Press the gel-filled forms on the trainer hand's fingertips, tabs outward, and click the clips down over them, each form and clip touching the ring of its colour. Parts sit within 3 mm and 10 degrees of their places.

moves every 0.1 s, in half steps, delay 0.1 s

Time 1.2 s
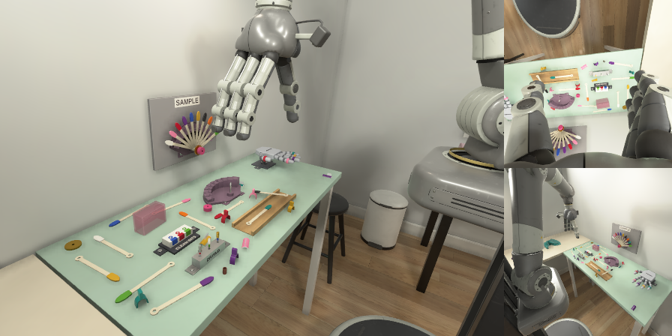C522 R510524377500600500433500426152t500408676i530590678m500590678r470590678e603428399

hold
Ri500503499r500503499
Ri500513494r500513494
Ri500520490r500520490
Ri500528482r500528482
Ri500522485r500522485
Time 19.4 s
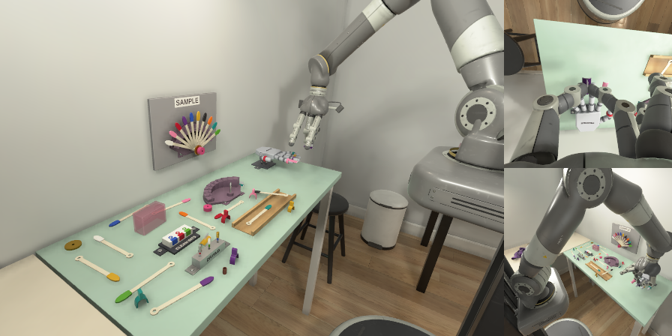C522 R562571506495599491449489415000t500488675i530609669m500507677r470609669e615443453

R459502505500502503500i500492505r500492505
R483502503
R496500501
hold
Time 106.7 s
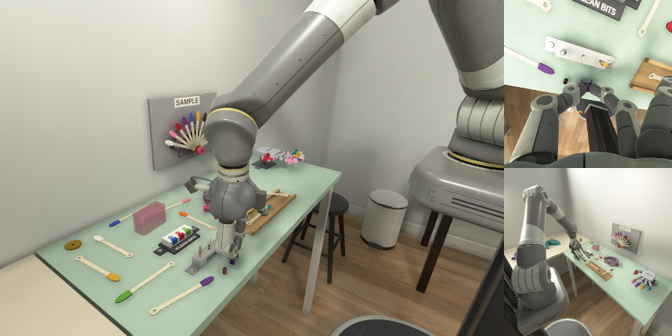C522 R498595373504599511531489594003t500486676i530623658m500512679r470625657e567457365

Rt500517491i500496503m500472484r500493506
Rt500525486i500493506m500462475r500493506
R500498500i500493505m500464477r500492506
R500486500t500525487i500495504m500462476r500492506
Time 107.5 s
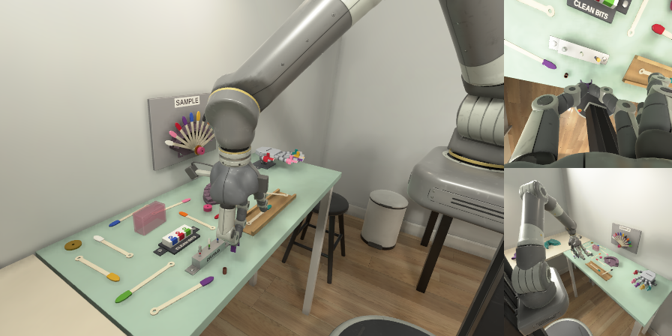C522 R499584374503599510531489594000t500488675i530608670m500510678r470609669e571453367

R533416581500504500500i500494503r500492505
R543448602499506499500r500492504
R549478617499506499500i500496502r500495502
R550496621499506499500i500496502r500497501
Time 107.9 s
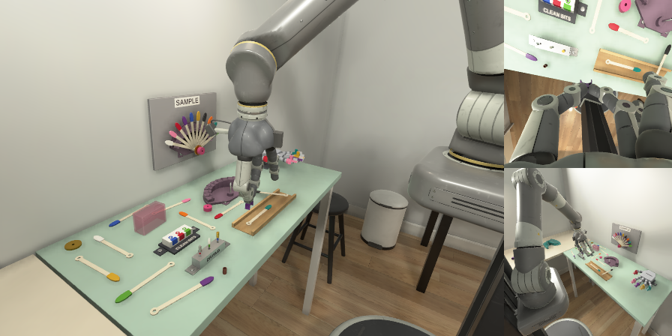C522 R507569393503599510534490593000t500488675i530601673m500510678r470599675e582441376

R552500622500508500500i500495502r500496501
R552500619500508500500
R550500618500506500500
R550500621500506500500i500498501
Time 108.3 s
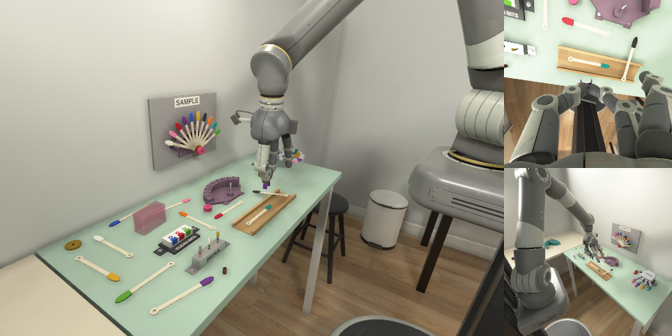C522 R518569420503600508539491592000t500488675i530596675m500510678r470594676e586436387

R550498621500508500500
R552500619499508499500
R552500619500506500500
R550500621500506500500
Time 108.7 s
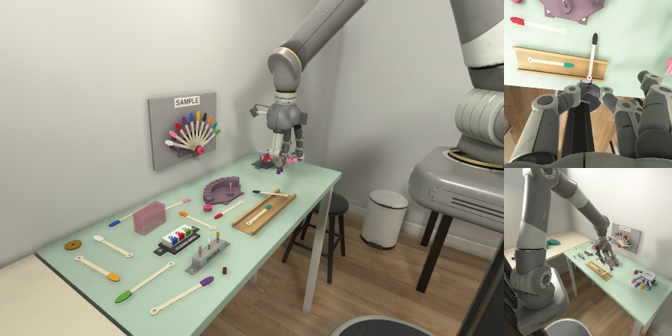C522 R530569447504600507544492589000t500488675i530595676m500510678r470594676e588435398

R552500619500506500500
R550500621500506500500
R550500621500508500500
R552498619500508500500
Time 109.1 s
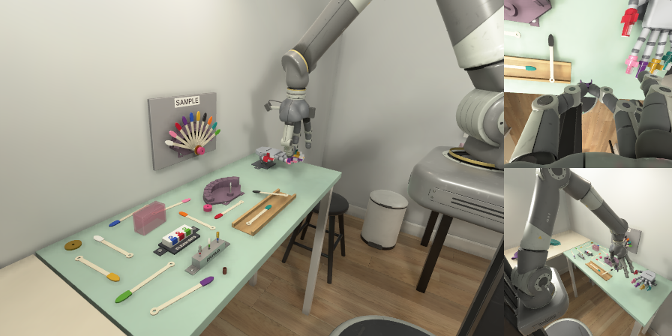C522 R540569470504600506547493588000t500488675i530595676m500510678r470594676e587436410

R552500616500506500500
R544500604500506503500
R537500588501506501500
R525500558
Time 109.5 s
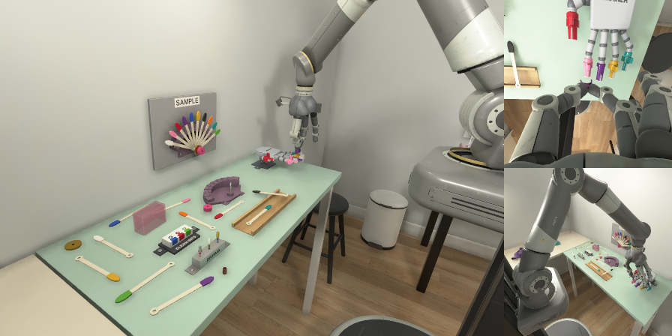C522 R551569496503600505552494585000t500488675i530595676m500510678r470594676e586440424

R512500528
R503498508
hold
R500500500
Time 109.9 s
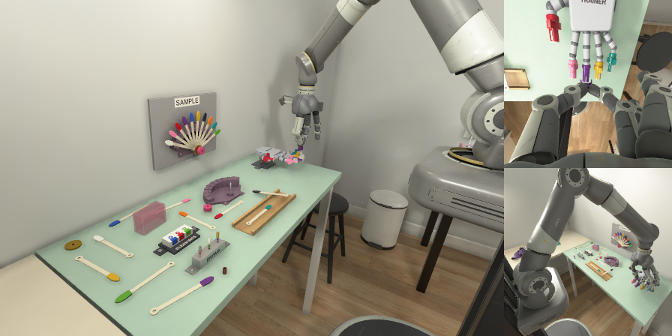C522 R554569504503600505553494584000t500488675i530595676m500510678r470594676e586442428

hold
R500502500
R494516503500502500500
R489532509
R489542509
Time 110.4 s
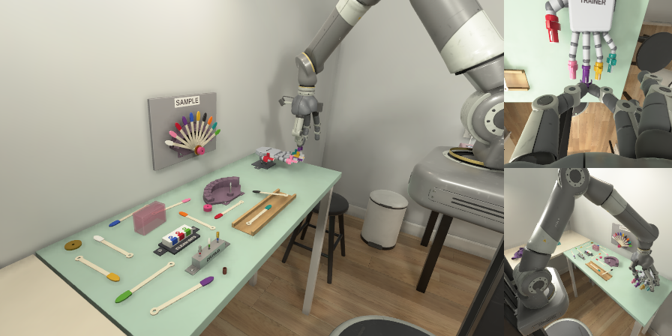C522 R554571505503600506554493584000t500488675i530595676m500510678r470594676e585443429

R494542506
R499534501
R499524499
R500516500
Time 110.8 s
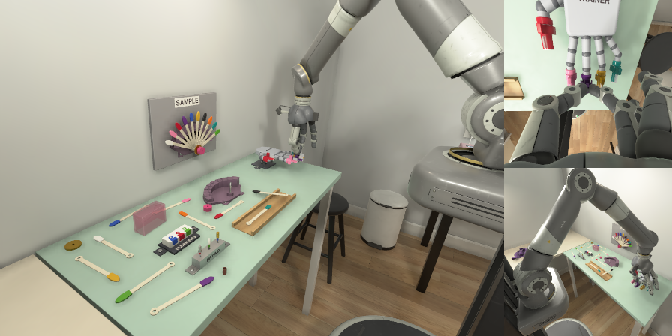C522 R552579506504600505554494584000t500488675i530595676m500510678r470594676e581448432

R499510501
R499514501
R499520501
R499524501
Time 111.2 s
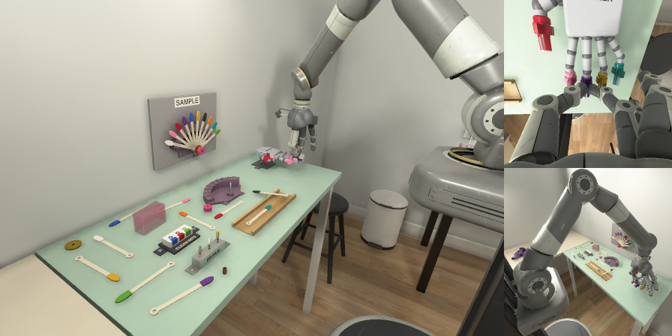C522 R552582506503600506554493584000t500488675i530595676m500510678r470594676e580449433

R499526501
hold
hold
R500524503
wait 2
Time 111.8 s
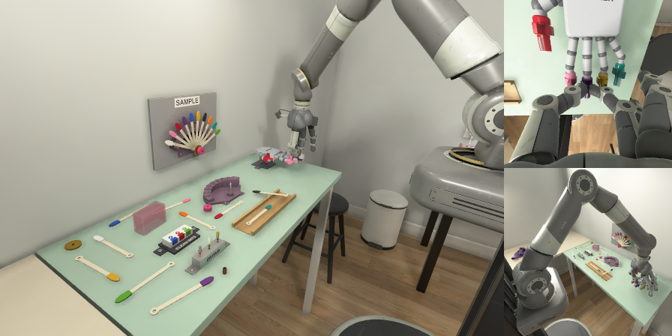C522 R552582506503600506554493584000t500488674i530595676m500510677r470594676e580449434

R501510501t500512495m500480491
R501500501t500501500m500499500
R500498503t500499500m500501500
Rt500498500m500502500
Rt500497499m500503499
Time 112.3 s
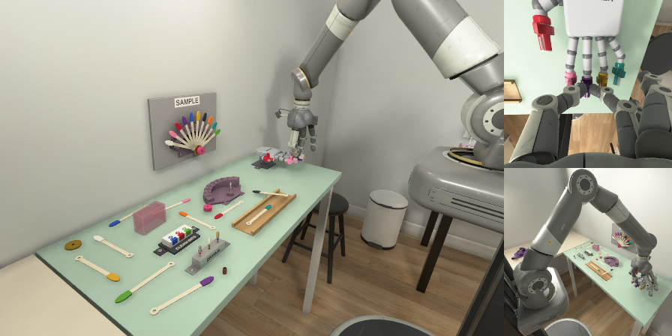C522 R552582506504600505554493584002t500486675i530595676m500511678r470594676e580449433

R501498501t500493500i500508496m500508500r500509496
R500486500t500491500i500517491m500510500r500519490
R500468500t500490500i500523486m500511501r500518490
R500436500t500494501m500506501r500516490
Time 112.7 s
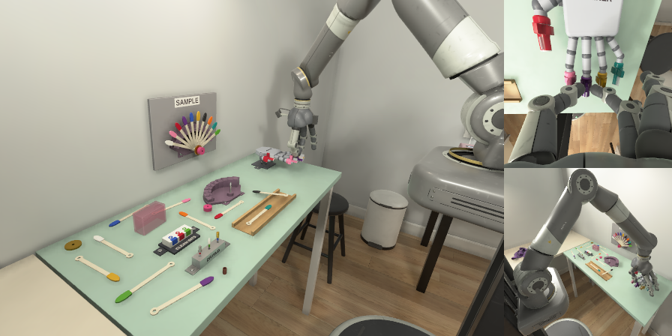C522 R552581506504600506554493584013t500481675i530602673m500517677r470602673e580448433

R501406499501500499500t500499501i500513490m500501501r500513491
R503392497503500497500i500508493r500511492
R504396496504500496500t500502500i500506495m500498500r500507494
R503426497504500496500
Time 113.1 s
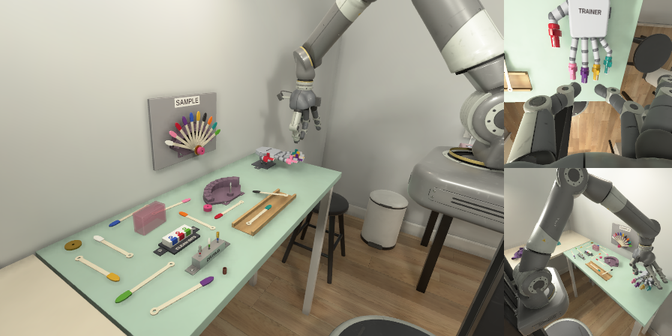C522 R552562506504600507554492584023t500476676i530621660m500522678r470621660e587441426

R501458499
R500482500500500497500t500501500r500504496
hold
Rr500505496
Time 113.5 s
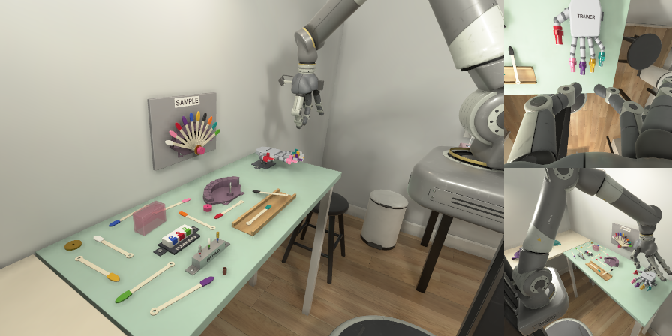C522 R553551505506599509554489584021t500476676i530625657m500521678r470621661e591437422

hold
hold
Rr500501499
hold
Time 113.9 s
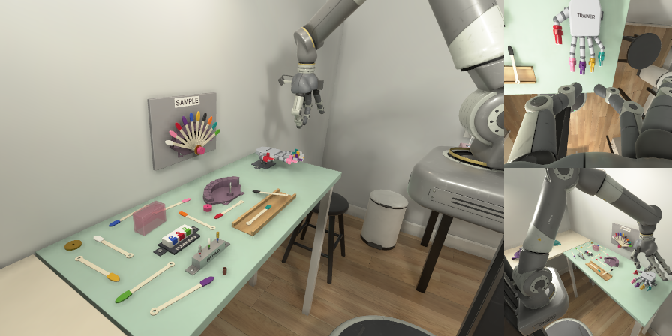C522 R553551505506599509554489584020t500477676i530625657m500521678r470625657e591437422

hold
hold
hold
hold
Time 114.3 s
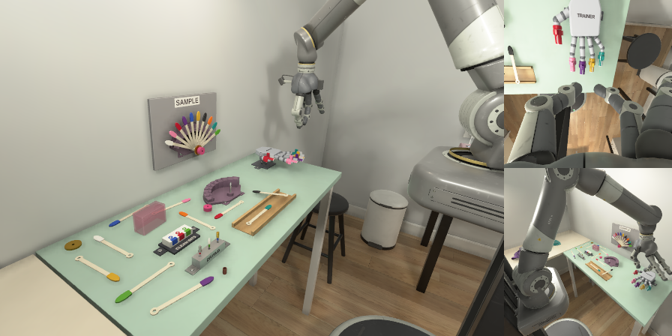C522 R553551505506599509554489584020t500477676i530625657m500521678r470625657e591437422

hold
hold
hold
hold
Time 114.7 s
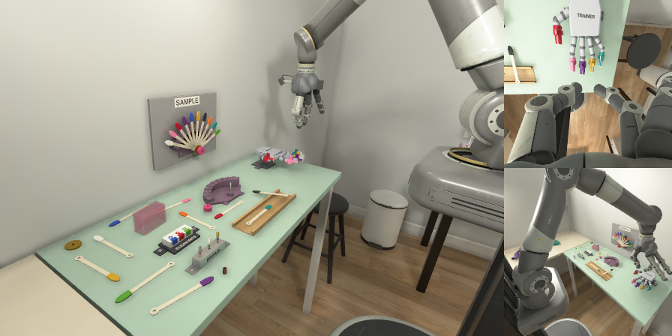C522 R553551505506599509554489584020t500477676i530625657m500521678r470625657e591437422

done
